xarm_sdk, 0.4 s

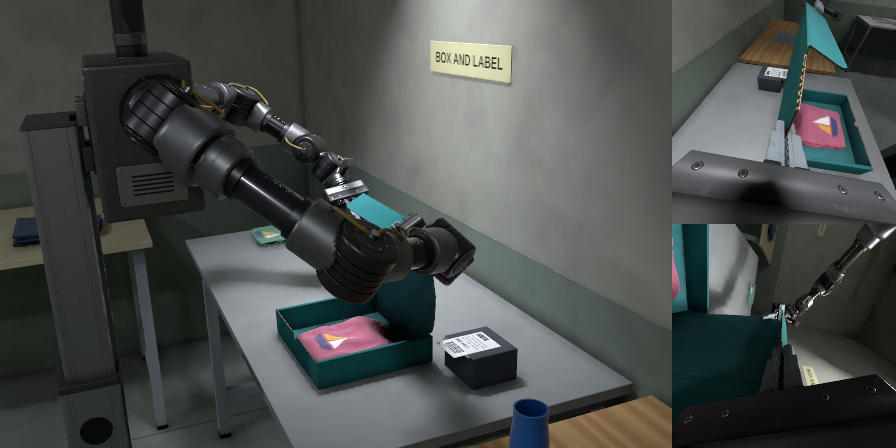R 541 -110 320, -2 100 0, -46 -1 89, 3. L 573 188 249, 9 -87 -49, -99 -3 -12, 2. Base. Camera -38 -1381 781, 31 90 -30, 94 -34 -4
right.set_servo_cartesian([541.4, -110.3, 320.0, 89.9, 27.5, -178.9])
right.set_gripper_position(23)
left.set_servo_cartesian([573.0, 188.1, 248.6, -166.2, -59.5, -99.9])
left.set_gripper_position(17)
base.move(0.0, 0.0, 0.0)

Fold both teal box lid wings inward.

right.set_servo_cartesian([541.2, -110.2, 320.2, 89.9, 27.9, -178.9])
right.set_gripper_position(37)
left.set_servo_cartesian([571.2, 187.4, 248.4, -170.3, -59.9, -96.9])
left.set_gripper_position(8)
